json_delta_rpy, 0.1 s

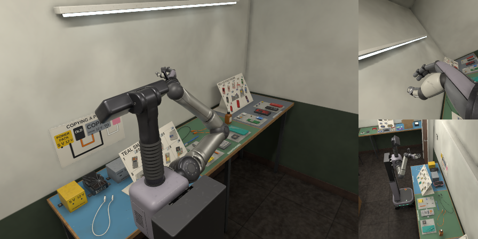R 385 -361 632, 100 4 6, 3 -99 13, 26, tips 12 20 104, 20 58 105, 5 59 105, -8 34 56. Base. Camera -444 366 917, 63 -64 -44, -73 -69 -5

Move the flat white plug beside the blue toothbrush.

{"arm": {"position": {"x": 18.9, "y": 12.0, "z": -15.2}, "rotation": {"roll": 1.2, "pitch": 4.3, "yaw": 2.7}}}
